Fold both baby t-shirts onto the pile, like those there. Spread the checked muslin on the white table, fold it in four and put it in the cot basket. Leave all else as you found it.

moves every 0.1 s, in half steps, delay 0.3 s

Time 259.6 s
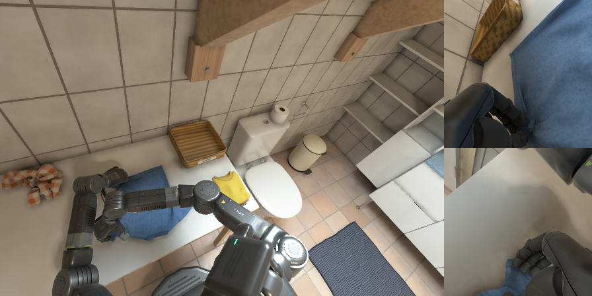C550 R450741319529594518420534451035t515522624i521573625m504572625r487573622l472574610e530681339 L438740373485596523431507428000t515459623i520444625m504446625r488450622l473448610e439710272

R504498500498500504500 L500498500502500501500
R504498500495500507500i500500499 L499498502
R504498502494500508500 L499496502501500503500
R504496502494500510500i500501499 L498496504501500503500
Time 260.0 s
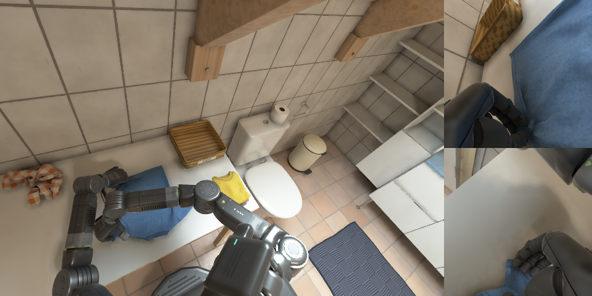C550 R450741319528594518420533451035t515522624i521572626m504572625r487573622l472574610e530682339 L438740373485596524431507428000t515459623i520444625m504446625r488450622l473448610e439710272

R504496500493500512500i500501500 L498496504
R504498500492500514500t500501500m500499500r500499500l500499500 L497496503501500503500
R503498499492500514500i500499500 L497496503503500503500
R503498499492500514500t500502500i500498500m500498500r500498500e523512518 L497498503
